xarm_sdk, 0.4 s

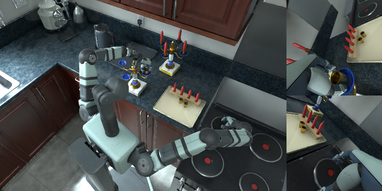R 580 -365 150, -11 23 -97, 90 44 0, 74, tips 12 -4 104, 20 83 105, 5 83 105, -8 34 55. L 554 230 243, -1 0 -100, -86 51 1, 19, tips 11 -17 105, 13 -60 106, 5 -37 58, -8 -35 53. Base. Camera -175 -429 1212, 45 43 -78, 68 -74 -1
right.set_servo_cartesian([580.0, -365.0, 150.3, -179.8, -14.9, 115.7])
right.set_gripper_position(782)
right.move_thumb(12.5, -3.9, 104.4)
right.move_index(20.1, 83.0, 105.3)
right.move_middle(5.2, 82.8, 105.4)
right.move_ring(-8.2, 33.9, 55.3)
left.set_servo_cartesian([554.1, 230.1, 243.4, 179.7, -0.1, -120.7])
left.set_gripper_position(203)
left.move_thumb(11.3, -16.9, 105.0)
left.move_index(13.1, -60.2, 106.0)
left.move_middle(5.5, -37.3, 58.5)
left.move_ring(-8.3, -34.9, 52.6)
base.move(0.0, 0.0, 0.0)

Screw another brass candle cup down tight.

right.set_servo_cartesian([580.2, -364.9, 150.2, -179.8, -14.9, 115.8])
right.set_gripper_position(784)
right.move_thumb(12.4, -4.6, 104.6)
right.move_index(20.1, 82.4, 105.3)
right.move_middle(5.2, 83.0, 105.4)
right.move_ring(-8.2, 34.0, 54.9)
left.set_servo_cartesian([554.5, 230.1, 243.3, 179.7, -0.1, -120.7])
left.set_gripper_position(0)
left.move_thumb(11.3, -30.1, 102.3)
left.move_index(13.5, -46.6, 103.8)
left.move_middle(5.4, -37.4, 57.8)
left.move_ring(-8.3, -34.9, 52.7)
base.move(-0.1, 0.1, 0.0)
